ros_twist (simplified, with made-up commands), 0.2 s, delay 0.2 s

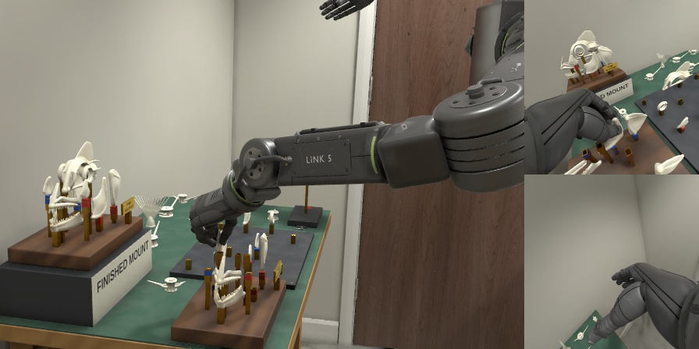R 426 -404 498, 72 45 -53, 47 -88 -11, 81, tips 13 -10 103, 18 89 104, 3 90 105, -11 90 102, -24 88 86. L 535 247 108, 2 -44 -90, -100 5 -4, 1, tips 13 -32 104, 20 -45 106, 5 -45 106, -9 -35 50, -18 -34 45. Base. Camera 306 1133 424, 17 -96 -22, -98 -19 3

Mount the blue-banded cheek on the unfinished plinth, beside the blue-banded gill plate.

right_twist: {linear: {x: -0.002, y: -0.002, z: 0.000}, angular: {x: 0.00, y: 0.00, z: 0.00}}
right_gripper: {position: 0.081}
right_thumb: {thumb_x: 0.000, thumb_y: 0.000, thumb_z: 0.000}
right_index: {index_x: 0.000, index_y: 0.000, index_z: 0.000}
right_middle: {middle_x: 0.000, middle_y: 0.000, middle_z: 0.000}
right_ring: {ring_x: 0.000, ring_y: 0.000, ring_z: 0.000}
right_little: {little_x: 0.000, little_y: 0.000, little_z: 0.000}
left_twist: {linear: {x: -0.002, y: -0.002, z: -0.003}, angular: {x: 0.00, y: 0.00, z: 0.00}}
left_gripper: {position: 0.000}
left_thumb: {thumb_x: 0.000, thumb_y: 0.000, thumb_z: 0.000}
left_index: {index_x: 0.000, index_y: 0.000, index_z: 0.000}
left_middle: {middle_x: 0.000, middle_y: 0.000, middle_z: 0.000}
left_ring: {ring_x: 0.000, ring_y: 0.000, ring_z: 0.000}
left_little: {little_x: 0.000, little_y: 0.000, little_z: 0.000}
cmd_vel: {linear: {x: 0.000, y: 0.000}, angular: {z: 0.00}}
